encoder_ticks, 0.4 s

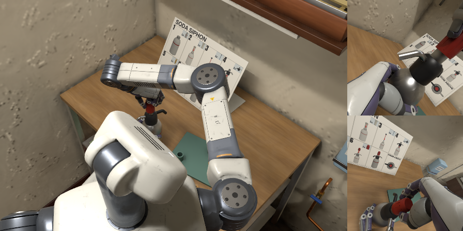R joints 96 8 -107 72 78 -108 143, 605 -97 260, 0 -2 -100, 13 -99 2, 23, tips 9 28 123, 25 64 125, 6 67 125, -10 43 56, -22 42 51. L joints 22 8 -46 75 -4 -9 106, 606 -106 105, 25 -93 -26, -97 -25 -1, 71, tips 15 -5 125, 21 -91 126, 4 -91 126, -12 -93 122, -27 -93 108. Torso joints 809. Base. Camera -269 -41 1240, 63 -10 -77, -17 -99 -1
3141,2144,836,2864,2937,816,3674,23,9,28,123,25,64,125,6,67,125,-10,43,56,-22,42,51,2301,2136,1525,2903,2006,1951,3249,71,15,-5,125,21,-91,126,4,-91,126,-12,-93,122,-27,-93,108,809,0,0,2048

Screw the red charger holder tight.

3138,2126,833,2822,2972,796,3719,7,25,50,116,21,54,122,5,57,121,-11,43,56,-21,42,51,2296,2133,1531,2906,2002,1944,3248,55,17,-33,123,20,-77,126,4,-85,125,-12,-88,122,-27,-92,108,809,0,0,2048
